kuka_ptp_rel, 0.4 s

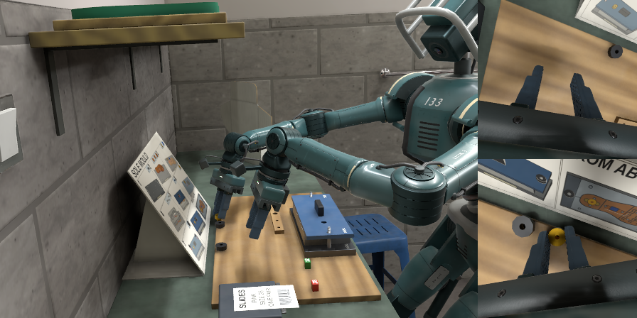R joints 75 24 -78 62 -107 69 6, 646 -136 39, 30 18 -94, 52 -85 0, 21. L joints 77 40 -73 95 -114 86 59, 561 179 123, 34 -4 -94, 9 -99 8, 38. Torso joints 343. Base. Camera 600 1147 547, -1 -97 -26, -100 3 -5

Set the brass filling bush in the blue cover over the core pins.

R: PTP_REL {A1 1.34, A2 3.55, A3 -0.09, A4 13.27, A5 -0.30, A6 3.87, A7 5.71}
R: GRIP(17.1)
L: PTP_REL {A1 0.00, A2 0.03, A3 0.01, A4 0.05, A5 0.00, A6 0.00, A7 0.02}
